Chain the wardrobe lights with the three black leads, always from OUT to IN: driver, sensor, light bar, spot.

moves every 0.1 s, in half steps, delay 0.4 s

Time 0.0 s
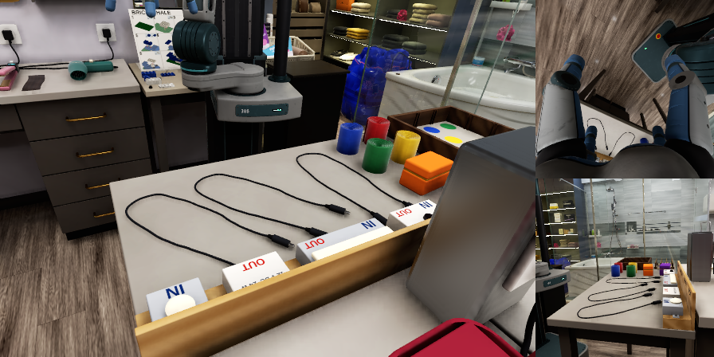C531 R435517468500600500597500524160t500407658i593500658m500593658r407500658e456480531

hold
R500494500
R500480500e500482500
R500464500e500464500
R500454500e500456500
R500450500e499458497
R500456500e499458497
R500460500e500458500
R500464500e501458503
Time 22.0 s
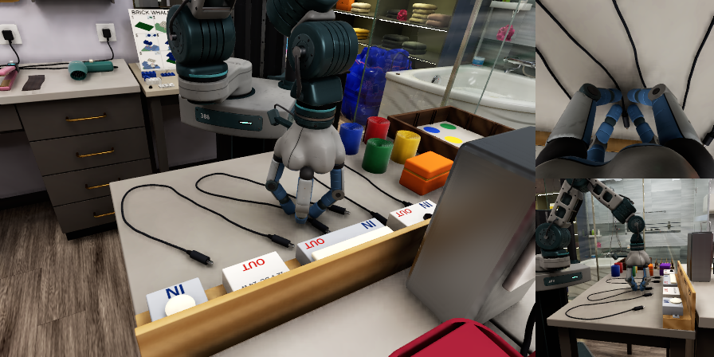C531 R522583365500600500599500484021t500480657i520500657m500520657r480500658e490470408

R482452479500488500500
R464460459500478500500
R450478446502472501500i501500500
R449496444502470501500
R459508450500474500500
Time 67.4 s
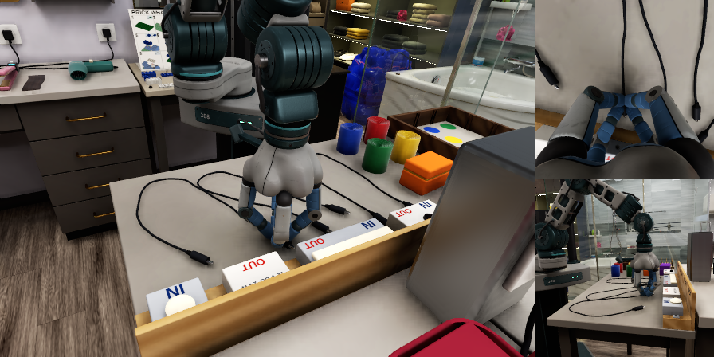C531 R511583348500600500600500502007t500490653i510500653m500516656r484500657e485475399

R501500498t500509495
Rt500507496i488500492m500479487r522500487
Rt500506497i489500493m500481488r520500488
hold
Rt500507497m500480489r521500488
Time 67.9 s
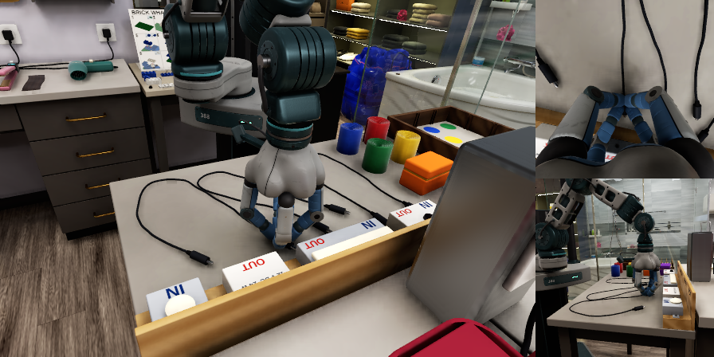C531 R512583348500600500600500502006t500490653i509500653m500515656r485500656e485475399

hold
Rt500507496i487500492m500479488r522500487
R500496500
R500492500i488500493m500480488r521500488
R500490500
R500488500500504500500
R504478500500514500500
R508468498500526500500
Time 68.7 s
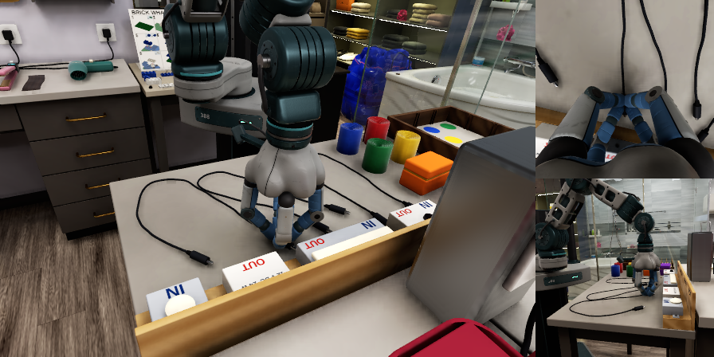C531 R512583348500600500600500502006t500490654i510500653m500515656r485500656e485475399

R512466495500538500500
R514470492502542501500i487500492m500479488r522500487
R513482489502530501500t500509495i485500491m500476486r524500486
R509494489500514500500
R504500493m500477486
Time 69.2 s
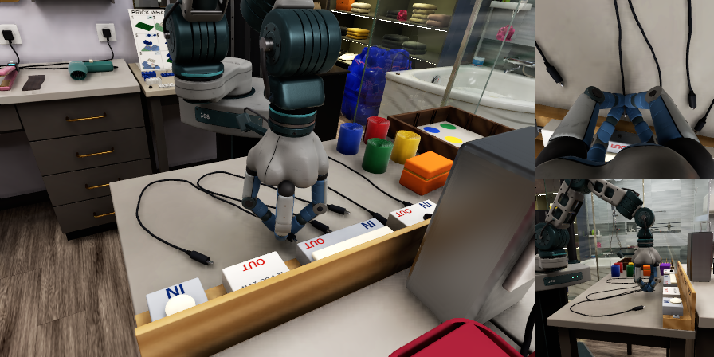C531 R512578347500600500600500491006t500490654i509500653m500515656r485500656e485473401

hold
hold
Rt500508496i487500492m500478488r523500487
Rm500479488r522500487
Rt500506497i488500493r520500489
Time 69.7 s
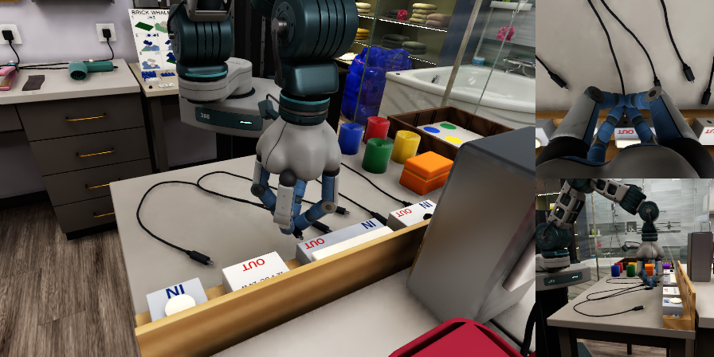C531 R515574345500600501595500469006t500490654i509500653m500515656r485500657e487473400

Ri489500493m500482489r519500489
Rt500505497i491500494m500483490r518500490
Rt500504498i492500495m500484491r517500491
Ri493500496m500485492r516500492
Rt500503498m500486492r515500492
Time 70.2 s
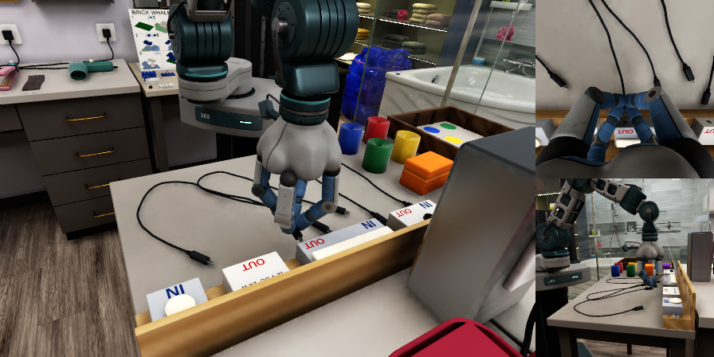C531 R515574345500600501595500470004t500491654i509500653m500514656r486500656e487473400

Rt500503499i494500497m500486493
Rm500487493r514500493
Rt500502499i495500497r513500493
Rt500502499m500489494r512500494
Rt500501500i497500499m500490496r511500495
Ri498500499m500491496r510500495
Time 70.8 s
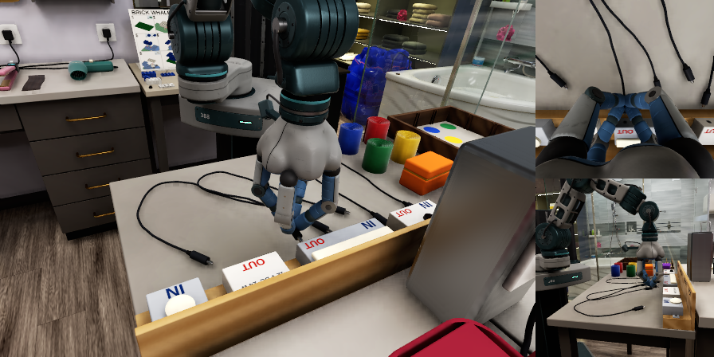C531 R515574345500600501595500470004t500491654i509500654m500514656r486500657e487473400

Rt500501500m500492496r509500496
Rt500499501i501500500m500494497r507500497
Rt500498501i502500501m500496498r505500498
Rt500497501i503500501m500497498r504500498
Rt500495502i505500503m500502500r498500500
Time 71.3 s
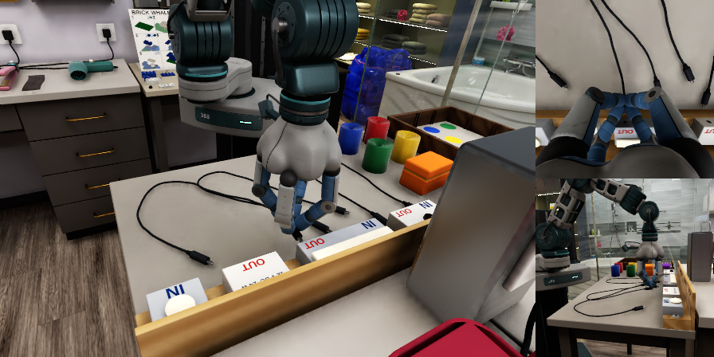C531 R515574345500600501595500470005t500490655i510500654m500514657r486500657e487473400

Rm500502501
hold
hold
R503512511
R505526519
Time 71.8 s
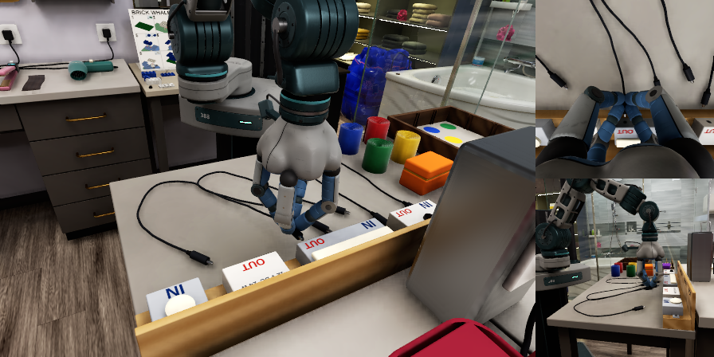C531 R515574345500600501595500470008t500487656i513500655m500515657r486500657e487473400

R506532517498500499500
R503532511
R500526504
R499518502t500494500i506500500m500505499r495500500
Rr494500500
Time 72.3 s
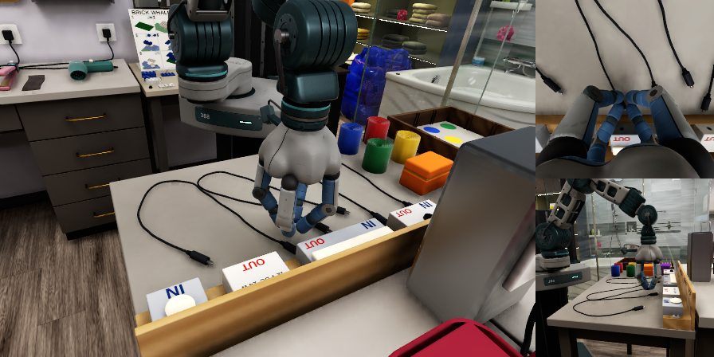C531 R516577348500600501595500470012t500485657i515500657m500516658r484500657e487473401

Rm500505500r491500502
R498502499r491500502
Rr491500503
Rr491500503
Rr491500504
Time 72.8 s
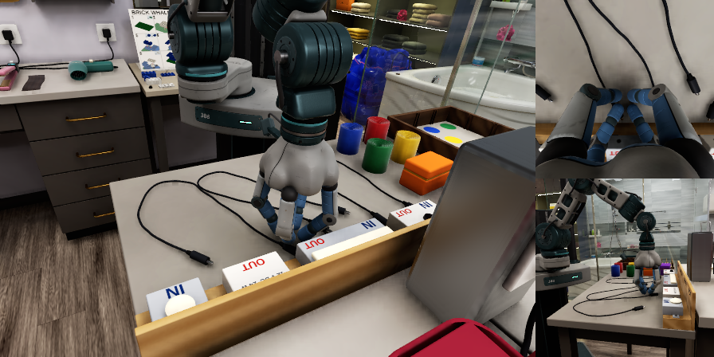C531 R516582349500600500595500470021t500480657i520500657m500520657r484500655e488474399

Rr491500504
Rr490500504
Rr490500504
R499498497r490500505
R498488499r490500505
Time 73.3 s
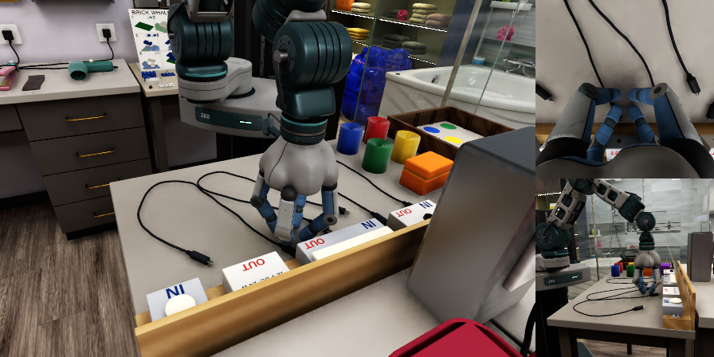C531 R516582349500600500595500470024t500479657i521500657m500522657r481500655e488474400

R500474500t500495500i505500500m500504500r487500503
R500460500r495500500
R514456508500498500500i504500500r502500498
R536460522500496500500m500502500r506500497
R561470539500494500500
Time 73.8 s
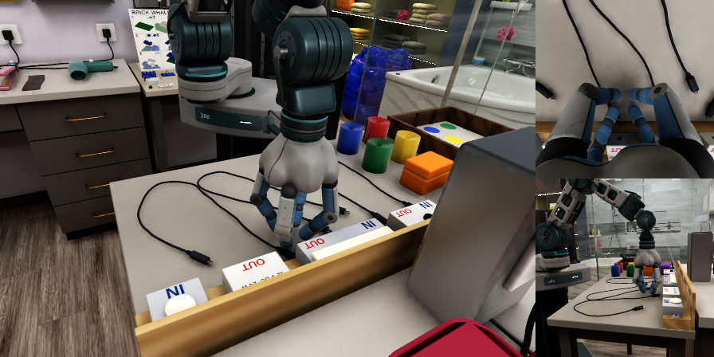C531 R516580349500600500595500470024t500479657i521500657m500522657r472500660e488474400

R577482550502494501500
R582490553502494501500
R582492553500494500500
R575492549500494500500
R567494544500494500500
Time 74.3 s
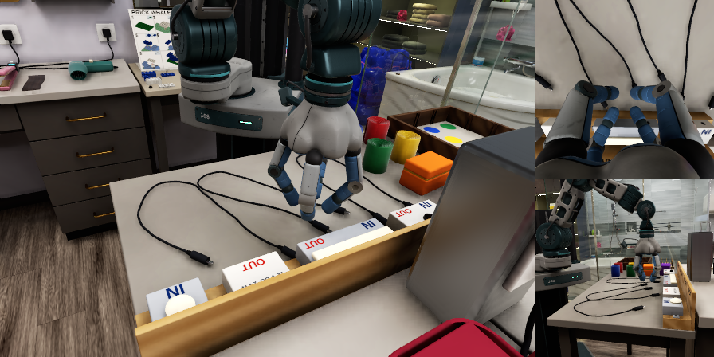C531 R525570354500600500596500473033t500474657i526500657m500526658r473500658e489470406

R556502536
R542510528500496500500
R527516517
R513518510
R505512503
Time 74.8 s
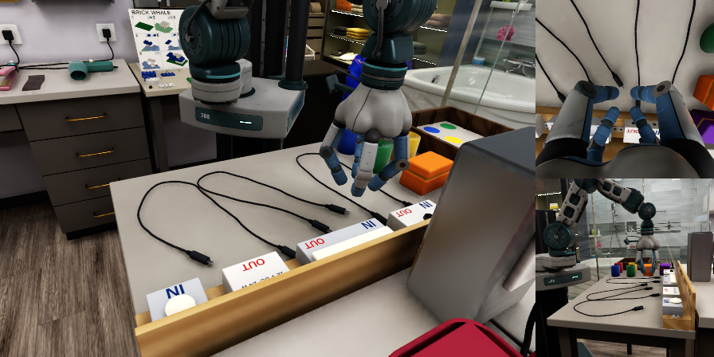C531 R546569368500600500598500478033t500474657i526500657m500526658r473500657e500469411

R502506501
hold
hold
hold
hold
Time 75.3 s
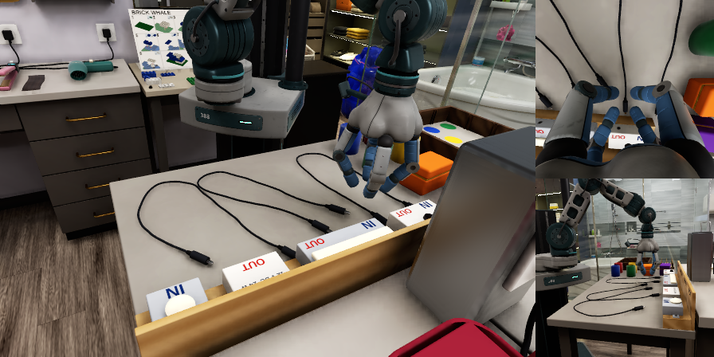C531 R551572371500600500598500479033t500474657i526500657m500526658r473500657e505470412

R499514502500498500500t500502500i497500499m500496499r504500499
R499528502t500508496i487500494m500486494r514500494
R499536502500498500500t500503499i494500498m500494498r506500498
R499536502500498500500t500509496i486500494m500486493r514500494
R499530502t500499501i501500501m500501501r499500501
R500522500t500505498i493500497m500492497r508500497
R500516500t500494503i510500505m500511505r490500505
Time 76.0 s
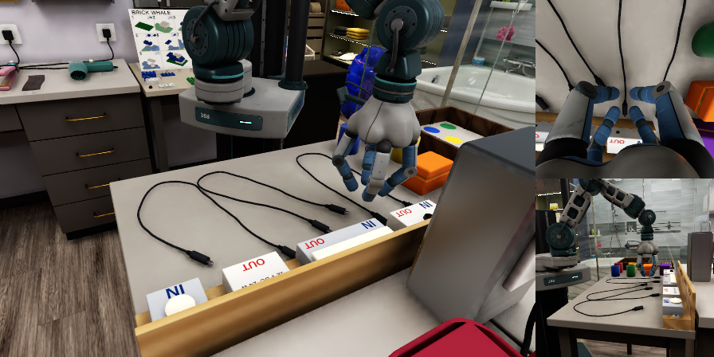C531 R551575371500600500598500480026t500476656i523500656m500522656r478500656e506471411

R500510500
R500506500
hold
hold
Rt500504500i496500500m500496500r504500500
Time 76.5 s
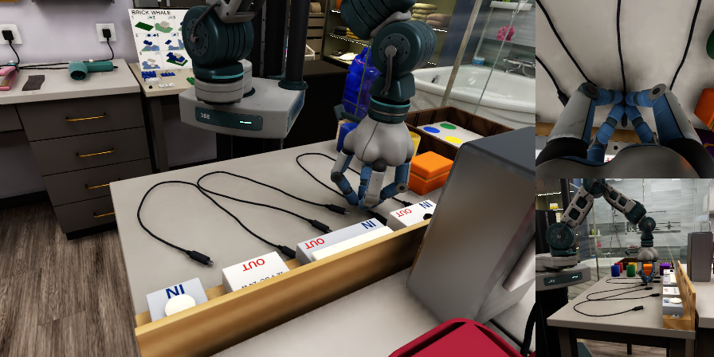C531 R551583371499600500598500481013t500481655i515500653m500514653r486500653e508473409

Rr505500500
Rt500504500i495500500
Rt500504500i495500500m500496500r505500500
Rt500504500i495500500m500496500r505500500
Rt500504500i495500500m500496500r505500500
Rt500504500i495500500m500496500r505500500
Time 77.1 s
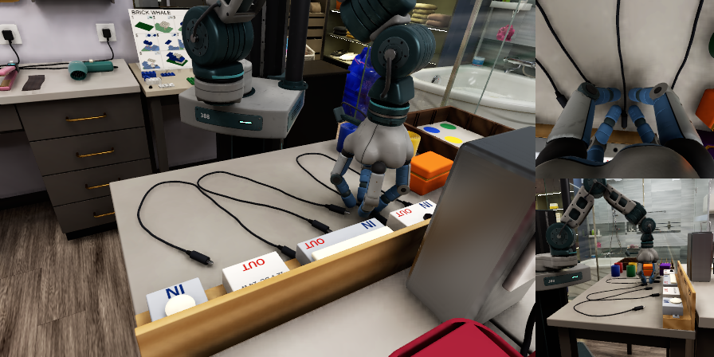C531 R551584371500600500598500481023t500479657i521500657m500521657r479500657e508474408

Rt500504500i495500500m500496500r505500500
Rt500504500i495500500m500496500r505500500
Rt500504500i495500500m500496500r505500500
Rt500505500i495500500m500495500r506500500
Rt500506500i494500500m500494500r506500500
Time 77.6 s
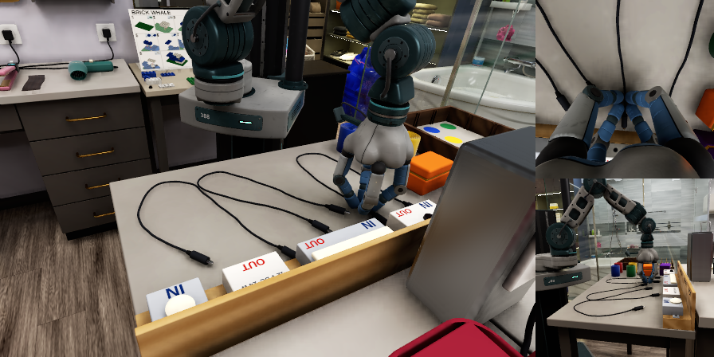C531 R551584371500600500598500481012t500485657i514500657m500516657r486500657e508474408

R499502502t500507499i493500499m500493499r508500499
R494504510500502500500t500508498i491500498m500492498r509500498
R489504519500506500500t500510498m500490498
R487504523502506501500
R490506517502504501500t500501497i501500497m500498497r499500496
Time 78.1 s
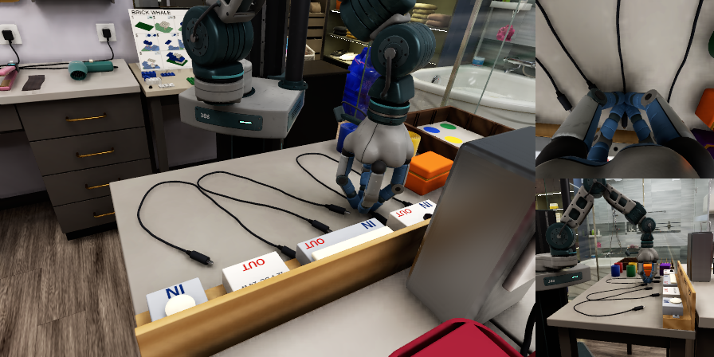C531 R551583371500600500598500481006t500488659i510500659m500513659r490500659e508473408

R494506510t500491496i510500496m500508495r490500496
Ri509500497m500509495
Rm500509496
Rm500504500r497500500
Ri502500500m500501501
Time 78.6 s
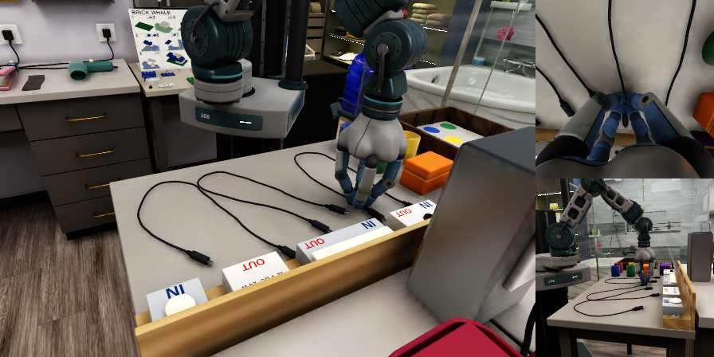C531 R549583375500600499597500477003t500489661i510500661m500512661r489500661e507472411

Rm500499502
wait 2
R500488500
R500476500t500494500i506500500m500506500r494500500
R500464500
R497458498r494500500
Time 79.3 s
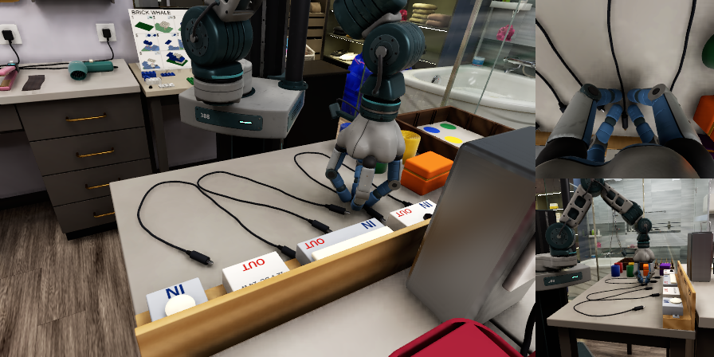C531 R549583375499600500597500477020t500481657i519500658m500520658r481500658e507472411

R478456486500496500500t500498500i503500500
R454462472500490500500
R432474457501484498500
R419486448500480500500
R413492442500480500500
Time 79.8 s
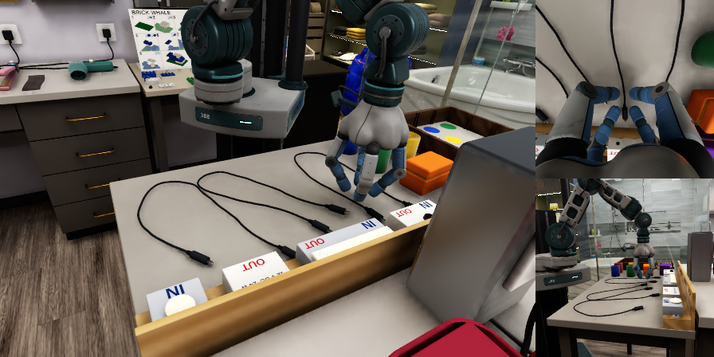C531 R549578375500600500597500477030t500476657i524500658m500524658r476500658e504469413

R413492442500480500500
R416492446500480500500
R420494450499480502500
R430496454499482502500
R439500461500486500500
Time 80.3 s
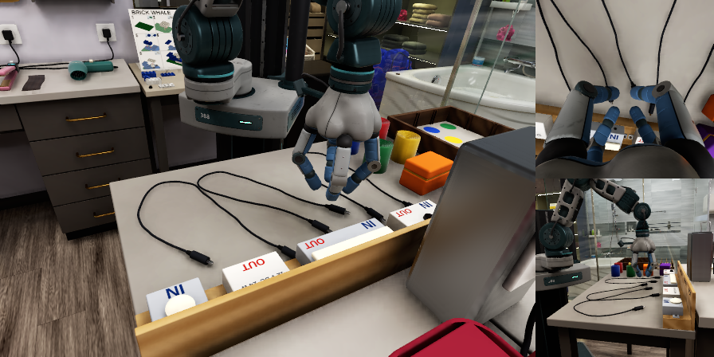C531 R531570364500600500600500492032t500474657i526500658m500526658r474500658e491467411

R451506468500488500500
R463512477500492500500
R480518486499496502500
R493518496499498502500
R500510500
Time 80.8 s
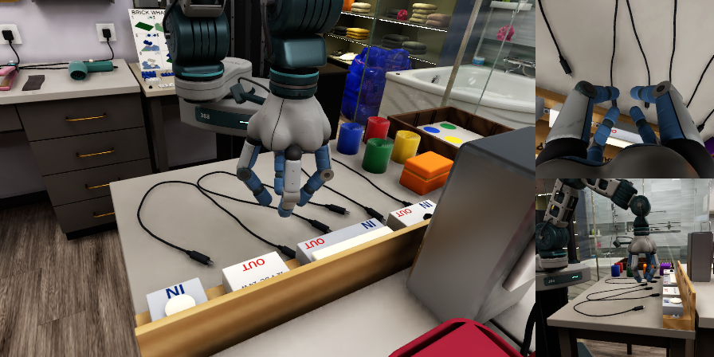C531 R511569351500600500600500509032t500474657i526500658m500526658r474500658e481469407

hold
hold
R500500500
hold
hold
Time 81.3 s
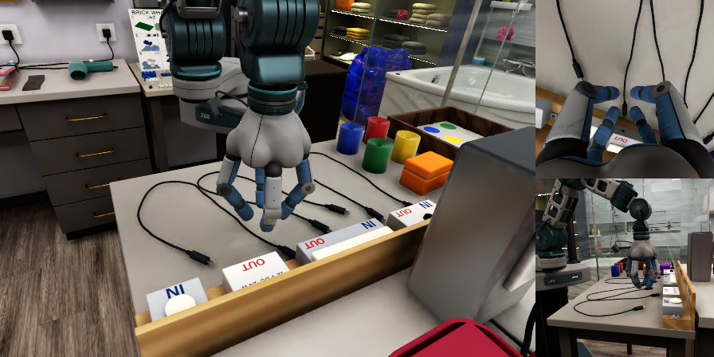C531 R505572347500600500599500513032t500474657i526500658m500526658r474500658e480470404

R501514498500502500500t500502499i496500498m500496498r504500498
R502530497500504500500t500506497i489500495m500488495r512500495
R502538497500504500500t500502499i495500498m500494498r506500498
R501536498500504500500t500507497i489500495m500488495r512500495
R500530500t500511495i484500492m500484491r516500491
R500522500t500511495i484500492m500484491r516500491
R500516500t500493504i511500505m500512505r488500505
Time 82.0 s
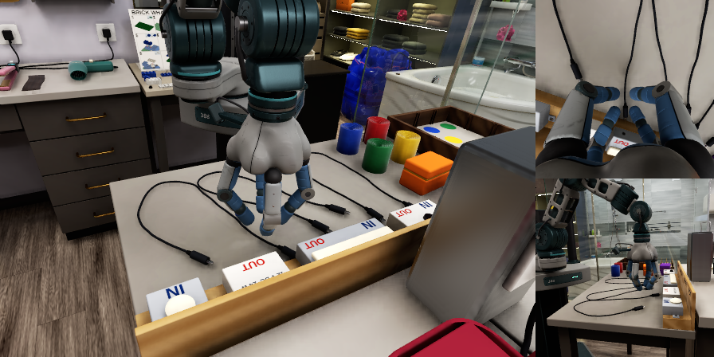C531 R506575347500600500599500512026t500477656i523500656m500522656r478500656e481472402

R500510500i514500507m500514507r486500507
hold
R500502500
Rt500504501i497500501m500497501r503500501
hold
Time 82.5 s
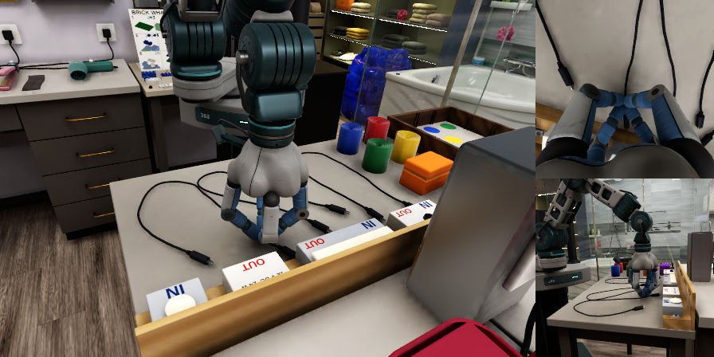C531 R506583347500600500599500510007t500485653i512500651m500512652r489500651e482474399

Rt500505500i495500500m500495500r505500500
Rt500506500i495500500m500494500r505500500
Rt500506500i495500500m500494500r505500500
Rt500505500i495500500m500495500r505500500
Rt500506500i495500500m500494500r505500500
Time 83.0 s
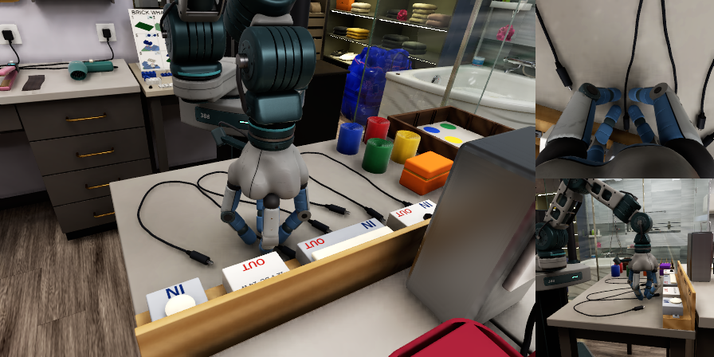C531 R506583346500600500599500510022t500479658i521500658m500521658r479500658e482474399

Rt500506500i495500500m500494500r505500500
Rt500506500i495500500m500495500r505500500
Rt500507499i494500499m500494499r506500499
Rt500508499i493500499m500493499r507500499
Rt500508499i492500499m500492499r508500499
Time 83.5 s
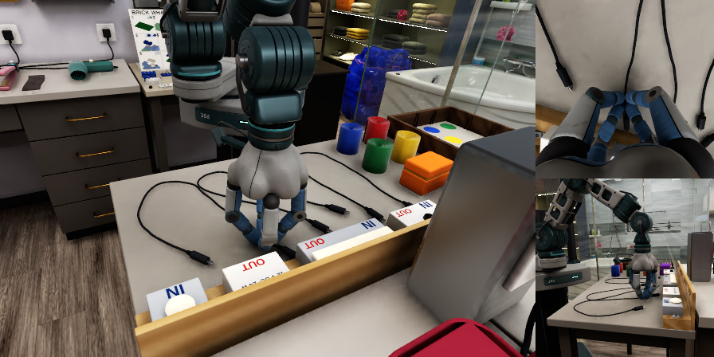C531 R506583347500600500599500510007t500487658i514500658m500514658r486500658e482474399

Rt500508498i491500498m500491498r509500498
Ri490500497r510500497
Rt500514493i483500491m500483491r517500491
Rt500527483i465500475m500465475r535500475
Rt500537472i451500457m500452457r549500457
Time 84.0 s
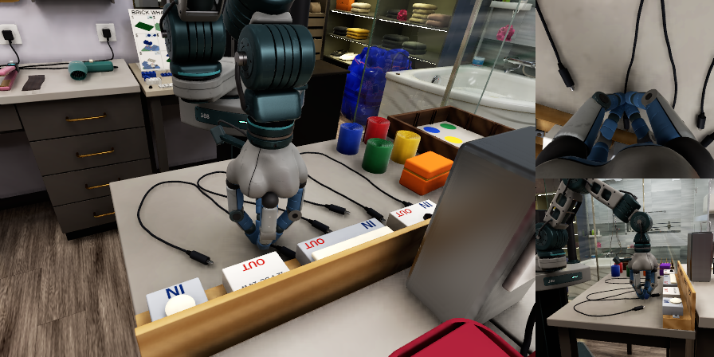C531 R505583346499600500600501510000t500491660i512500660m500511660r488500660e482474399

Rt500539468i449500451m500449451r551500451
R503506502501502498500t500538469i450500452m500450452
R504504514501508498500r550500452
R503504527500516500500
R501504535500520500500
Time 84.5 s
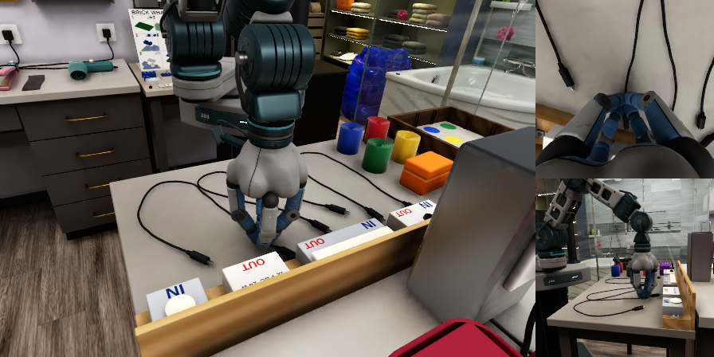C531 R505583346499600500600501510000t500493660i510500660m500508660r490500660e482474399

R501504535500522500500
R501504526502518501500
R501504519502512501500t500537471i451500453m500451453r550500453
R500504512t500527479i461500467m500462467r539500467
Rt500503494i487500488m500488488r513500488
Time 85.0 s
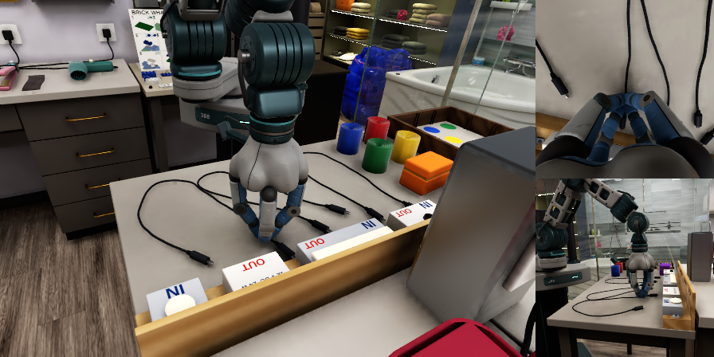C531 R506583351500600499600500500000t500493660i510500660m500508660r490500660e482472402

Rt500489498i507500497m500509497r493500497
Rt500489499i509500499m500511499r491500499
Ri508500500r492500500
hold
hold
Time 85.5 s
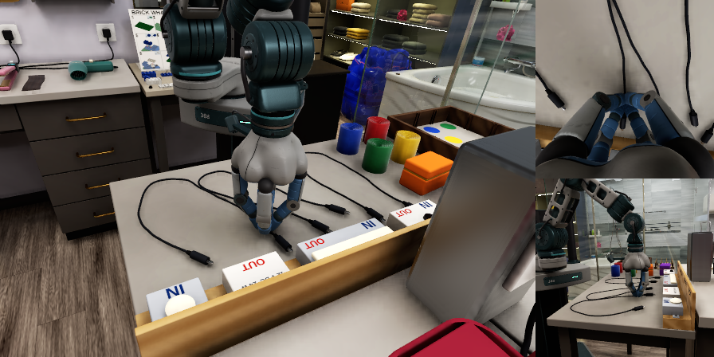C531 R506583355500600499600500490000t500492659i510500659m500508659r490500659e482471404

R500498500t500499500
R500488500m500501500
R500478500t500494500i505500500m500506500r495500500
R500476500t500493500i506500500m500507500r494500500
R500482500
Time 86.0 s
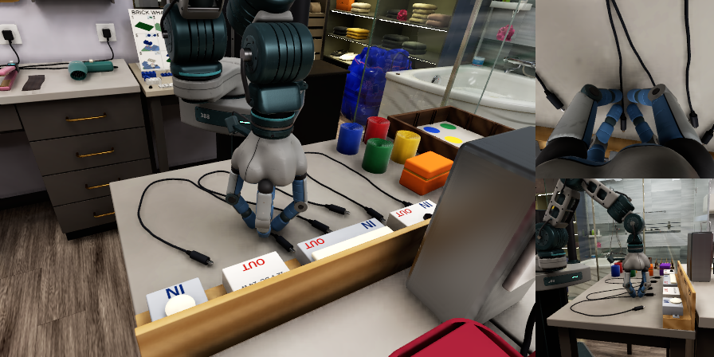C531 R506583355500600500600500490018t500481658i519500657m500518657r481500658e482471404

R500490500t500498500i503500500r497500500
hold
hold
hold
hold
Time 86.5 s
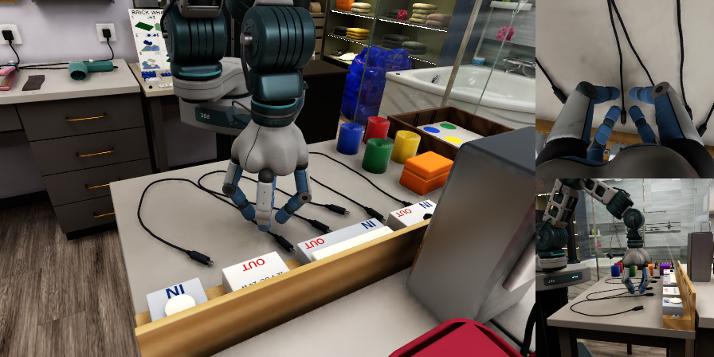C531 R506579355500600500600500490031t500474658i524500657m500525658r476500658e481469406

R510502487
R516504475500502500500
R522508469
R521510471
R514514478
R509516489
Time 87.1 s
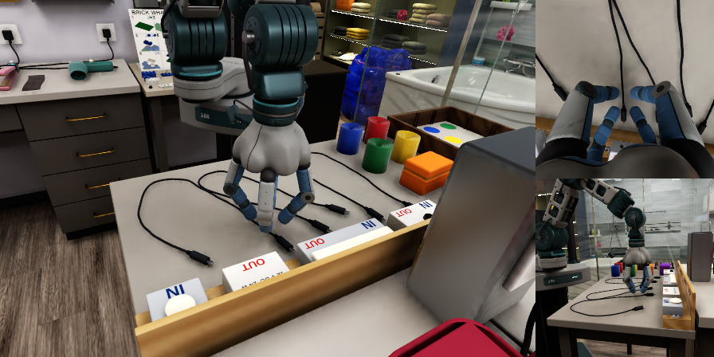C531 R507579353500600500600500490033t500474658i526500657m500526658r474500658e481470405

R503514495
R501512498
hold
hold
hold
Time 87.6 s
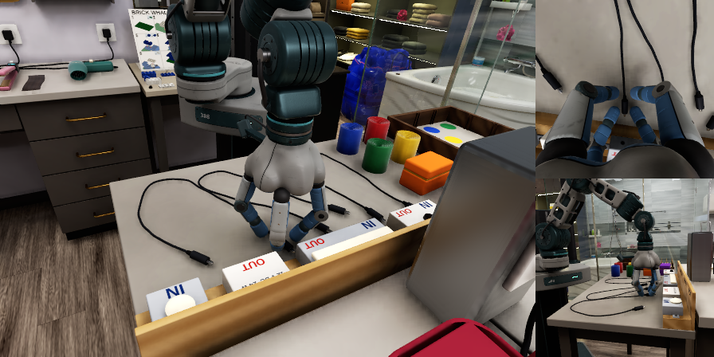C531 R511582347499600500599501490033t500474658i526500657m500526658r474500658e486474400

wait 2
Rt500505500i495500500m500495500r505500500
hold
Rt500505500i495500500m500495500r505500500
Rt500506500i495500500m500494500r505500500
Rt500505500i495500500m500495500r505500500
Rt500503498i495500498m500495498r505500498
